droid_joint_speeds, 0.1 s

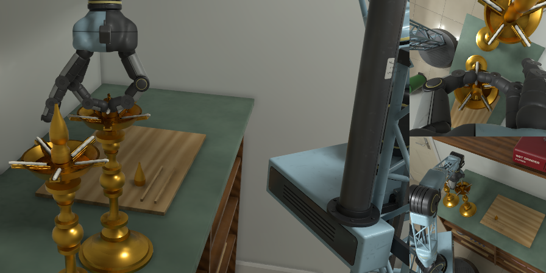R joints -38 14 33 106 7 61 -5, 236 546 359, -22 8 -97, 33 95 1, 0, tips 0 -13 158, 30 101 174, 0 8 160, -30 101 173. Torso joints 546. Base. Camera -689 796 756, 81 -39 -43, -42 -91 3

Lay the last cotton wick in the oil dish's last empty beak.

[0.00, 0.01, -0.01, 0.05, 0.00, -0.07, 0.02, 1.00, 0.000, 0.000, 0.000, 0.000, 0.000, 0.000, 0.000, 0.000, 0.000, 0.000, 0.000, 0.000, 0.000, 0.000, 0.000, 0.00]
